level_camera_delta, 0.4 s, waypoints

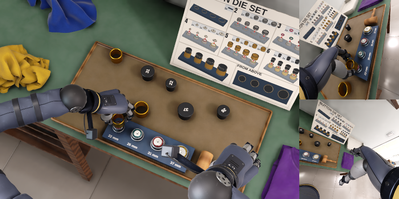R 154 925 244, 0 100 0, 65 0 76, 96, tips 15 -12 123, 21 106 124, 4 106 125, -13 107 122, -28 104 102. L -98 1232 485, 0 100 0, -94 0 -33, 31, tips 15 -23 124, 24 -69 125, 6 -69 125, -10 -43 56, -22 -42 51. Camera 1321, 0 91 41, 100 0 0

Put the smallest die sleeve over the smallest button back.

R500500500 L497504498500500500485t501486497i499507498m500507498r500501500l500500500
